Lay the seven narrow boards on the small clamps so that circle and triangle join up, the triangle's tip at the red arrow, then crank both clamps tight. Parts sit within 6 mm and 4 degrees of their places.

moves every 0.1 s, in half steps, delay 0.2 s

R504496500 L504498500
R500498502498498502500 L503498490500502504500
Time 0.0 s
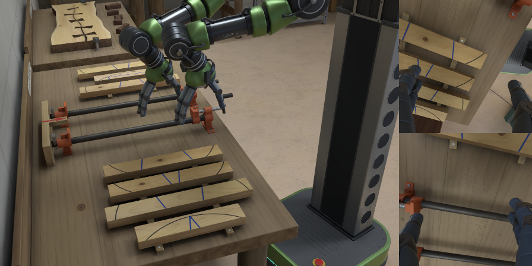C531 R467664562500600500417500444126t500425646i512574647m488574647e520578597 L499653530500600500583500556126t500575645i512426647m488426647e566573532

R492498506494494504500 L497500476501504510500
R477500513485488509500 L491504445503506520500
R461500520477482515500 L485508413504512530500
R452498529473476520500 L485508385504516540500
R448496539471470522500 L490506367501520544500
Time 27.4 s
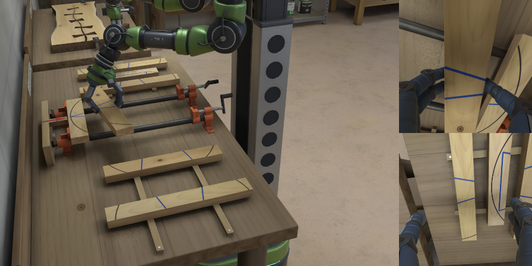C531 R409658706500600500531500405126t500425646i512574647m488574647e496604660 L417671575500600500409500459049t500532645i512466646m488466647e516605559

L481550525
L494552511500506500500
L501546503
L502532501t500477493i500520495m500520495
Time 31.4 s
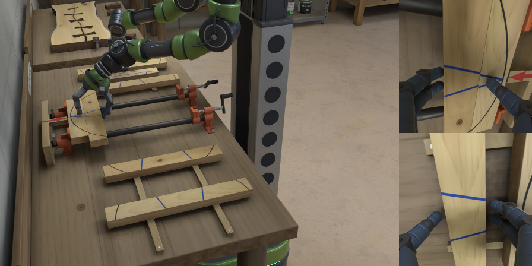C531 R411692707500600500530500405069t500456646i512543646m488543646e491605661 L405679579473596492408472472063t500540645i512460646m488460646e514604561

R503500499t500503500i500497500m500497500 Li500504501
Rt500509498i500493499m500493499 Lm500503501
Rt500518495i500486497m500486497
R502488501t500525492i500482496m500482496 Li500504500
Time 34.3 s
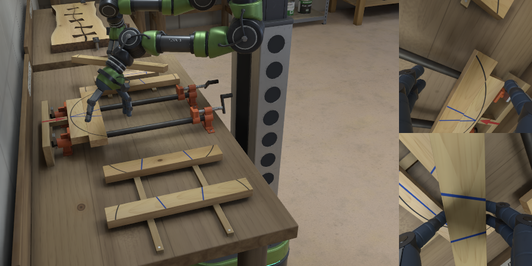C531 R417668659491597476469474408049t500467645i512533646m488533646e503603665 L429667549486598488430481431121t500569645i512431647m488431646e535604556

R523498366491550503500 L583500395506454496500
R523498366494550500500 L585500395506454496500
R523498366496550501500 L582500397506454496500
R523496366496548499500 L584498397506454496500
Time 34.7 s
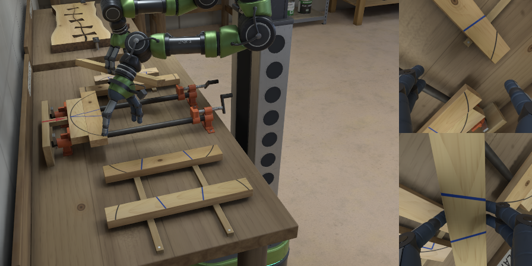C531 R420668638481594473447467422049t500467645i512533646m488533646e501603669 L442667532491599488449485415121t500569645i512431647m488431646e541603560

R523496365498548499500 L582498397506452496500
R522496364498550499500 L585498395506452496500
R522498364498550499500 L585500395507452498500
R522498364498550499500 L585506395507454498500
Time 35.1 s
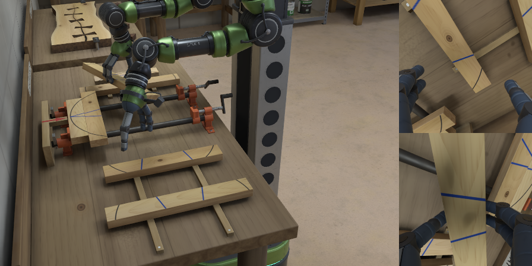C531 R422668617474594478429466438049t500467645i512533646m488533646e494604668 L454667516496600491472490405121t500569645i512431647m488431646e543602566

R523500366499548497500 L582516397507454498500
R518508380502544488500 L583534395507454498500
R514522399506536477500 L583552395506454500500
R508542431509524465500 L584566397506454500500
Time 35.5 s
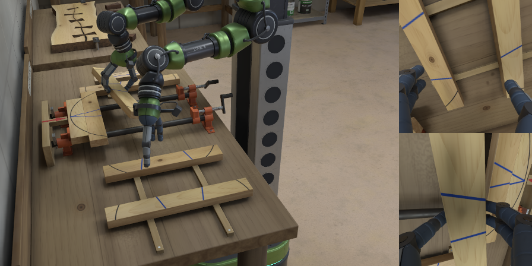C531 R425669597469594486415466459049t500467645i512533646m488533646e484605660 L467669500499600495497495400121t500570645i512431647m488431646e537603570

R502558461513514460500 L580572404504456499500
R499560483514506458500 L566562421504464499500
R497552495511502461500 L549546440503472499500
R500534500507502473500 L531526464
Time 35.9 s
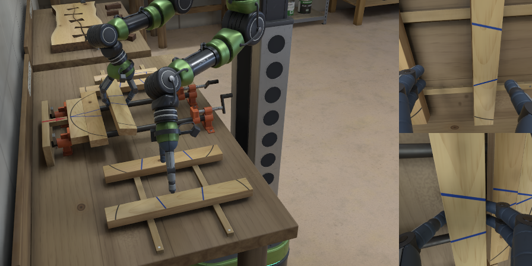C531 R427676586485599495406484470049t500467645i512533646m488533646e473602647 L480679484500600499521499402121t500570645i512431647m488431646e528604567

R501520503503500484500
hold
hold
hold
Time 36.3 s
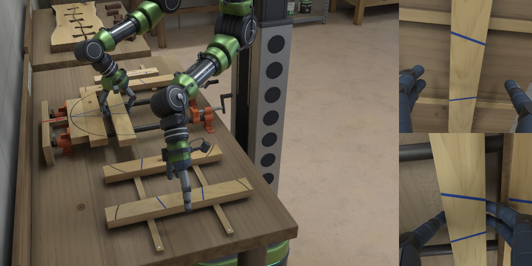C531 R427682586499600499405499470049t500467645i512533646m488533646e466600641 L485683478500600500530500405121t500570645i512431647m488431646e525604564

hold
hold
hold
hold
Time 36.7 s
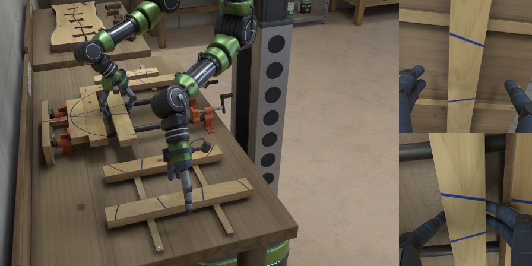C531 R427682586500600499405499470049t500467645i512533646m488533646e466600641 L485683478500600500530500405121t500570645i512431647m488431646e525604564

R501498503499500504500t500512498i500489498m500489498
R503494503496500511500t500501500i500499500m500499500
R507488504492500525500t500499500i500501500m500501500
R509484503488500536500t500497500i500503500m500503500
R509480505488500538500t500497500i500503500m500503500
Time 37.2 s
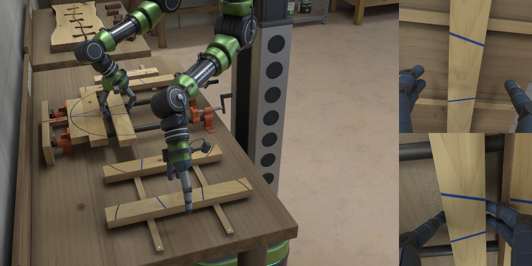C531 R427682586495600498405494470052t500466645i512535647m488535647e469601643 L485684478500600500530500405121t500570645i512431647m488431646e525604564

R503482503489500534500t500495500i500504500m500504500
R489486501493500523500i500504500m500504500
R475494494i500502500m500502500
R461496489
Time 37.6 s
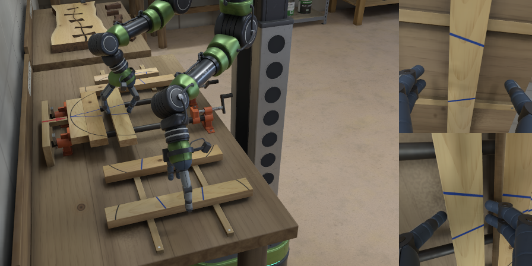C531 R427679586477597492408475471060t500461645i512539647m488539647e477603651 L485683478500600500530500405121t500570645i512431647m488431646e525604564

R453498489t500500501
R459498491
R468500494
hold
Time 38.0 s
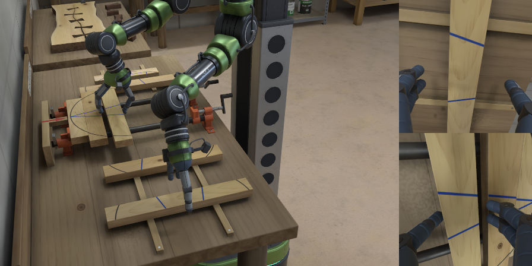C531 R420679584475596491408473471064t500458646i512539647m488539647e474603648 L485684478500600500530500405121t500570645i512431647m488431646e525604564

Rt500503500
hold
Rt500503500
hold
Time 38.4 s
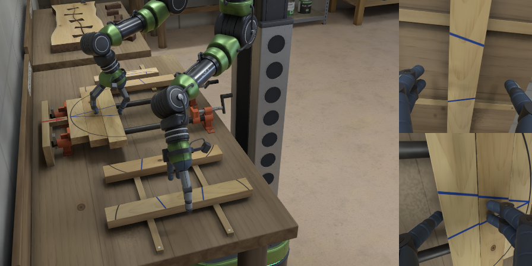C531 R418679584475596491408473471064t500459646i512539647m488539647e472602646 L485683478500600500530500405121t500570645i512431647m488431646e525604564

R499498502t500503500
R499496502t500498500i500505500m500505500
R499482502499500504500t500488500i500513500m500513500
R501464503498500508500t500477499i500521500m500521500
R505440510495496515500t500473499i500526500m500524500
R508422521494490519500t500482500m500517500
R508428540491480520500t500491499m500511499
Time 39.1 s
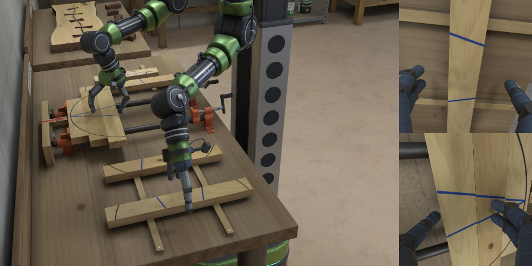C531 R418676583473596490409471471093t500444646i512554647m488554647e474603648 L485683478500600500530500405121t500570645i512431647m488431646e525604564

R510448560492470516500t500498500
R509472575494462511500
R509486581498456508500m500501500
R509494583499454504500
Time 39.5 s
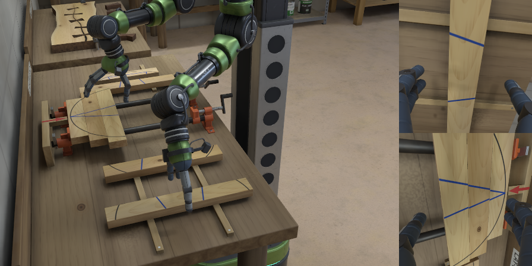C531 R419666589465592483416461463121t500430645i512569647m488568646e482605658 L485683478500600500530500405121t500570645i512431647m488431646e525604564

R510498583501454503500
R510500583502454501500
R510500583502454501500
R510498585502454501500
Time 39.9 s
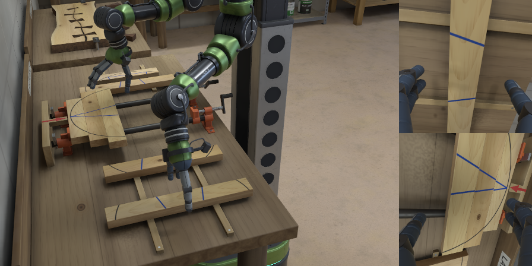C531 R420665602468591474428459444122t500430645i512569647m488569646e490605665 L485683478500600500530500405121t500570645i512431647m488431646e525604564

R510500585500454500500
R510500583500454500500
R510500583502454501500
R510500583504454499500
